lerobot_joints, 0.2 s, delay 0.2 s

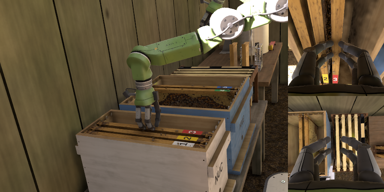R joints 13 -29 86 68 46 -117 119, 550 -273 1044, 50 0 -87, -1 -100 0, 25, tips 18 -21 147, 18 21 147, -18 21 147, -18 -21 147. L joints 26 26 41 15 30 -98 94, 567 435 808, -1 0 -100, 0 -100 0, 11, tips 18 13 144, 18 -14 145, -18 -14 145, -18 16 146. Torso joints 743. Base. Camera 73 1298 1276, 47 -82 -33, -88 -46 -13
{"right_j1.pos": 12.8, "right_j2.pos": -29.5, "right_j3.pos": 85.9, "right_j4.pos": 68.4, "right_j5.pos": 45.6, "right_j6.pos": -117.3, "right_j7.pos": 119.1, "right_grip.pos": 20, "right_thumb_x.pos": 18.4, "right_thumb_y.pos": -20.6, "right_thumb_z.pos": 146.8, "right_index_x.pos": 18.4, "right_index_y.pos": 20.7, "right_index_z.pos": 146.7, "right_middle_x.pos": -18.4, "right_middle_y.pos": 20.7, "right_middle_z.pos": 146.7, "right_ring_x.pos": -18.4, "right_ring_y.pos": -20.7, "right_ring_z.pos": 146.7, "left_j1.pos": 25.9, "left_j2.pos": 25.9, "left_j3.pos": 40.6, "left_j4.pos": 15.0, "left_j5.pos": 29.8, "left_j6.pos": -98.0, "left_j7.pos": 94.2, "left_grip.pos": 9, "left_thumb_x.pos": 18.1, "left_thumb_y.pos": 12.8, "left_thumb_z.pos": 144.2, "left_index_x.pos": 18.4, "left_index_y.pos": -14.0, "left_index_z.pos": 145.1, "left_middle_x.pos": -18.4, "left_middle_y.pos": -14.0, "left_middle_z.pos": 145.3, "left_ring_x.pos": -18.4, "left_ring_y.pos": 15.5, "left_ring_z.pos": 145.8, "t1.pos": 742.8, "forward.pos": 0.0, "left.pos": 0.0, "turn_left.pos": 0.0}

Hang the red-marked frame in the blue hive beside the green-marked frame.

{"right_j1.pos": 13.0, "right_j2.pos": -29.9, "right_j3.pos": 85.9, "right_j4.pos": 68.8, "right_j5.pos": 45.7, "right_j6.pos": -117.2, "right_j7.pos": 118.9, "right_grip.pos": 20, "right_thumb_x.pos": 18.4, "right_thumb_y.pos": -20.6, "right_thumb_z.pos": 146.9, "right_index_x.pos": 18.4, "right_index_y.pos": 20.5, "right_index_z.pos": 147.2, "right_middle_x.pos": -18.4, "right_middle_y.pos": 20.5, "right_middle_z.pos": 147.2, "right_ring_x.pos": -18.4, "right_ring_y.pos": -20.5, "right_ring_z.pos": 147.2, "left_j1.pos": 25.9, "left_j2.pos": 23.5, "left_j3.pos": 46.8, "left_j4.pos": 15.1, "left_j5.pos": 31.9, "left_j6.pos": -102.5, "left_j7.pos": 96.0, "left_grip.pos": 0, "left_thumb_x.pos": 18.1, "left_thumb_y.pos": -9.0, "left_thumb_z.pos": 132.2, "left_index_x.pos": 18.4, "left_index_y.pos": 20.9, "left_index_z.pos": 123.5, "left_middle_x.pos": -18.4, "left_middle_y.pos": 20.8, "left_middle_z.pos": 123.5, "left_ring_x.pos": -18.4, "left_ring_y.pos": -21.1, "left_ring_z.pos": 123.0, "t1.pos": 743.8, "forward.pos": 0.0, "left.pos": 0.1, "turn_left.pos": 0.0}
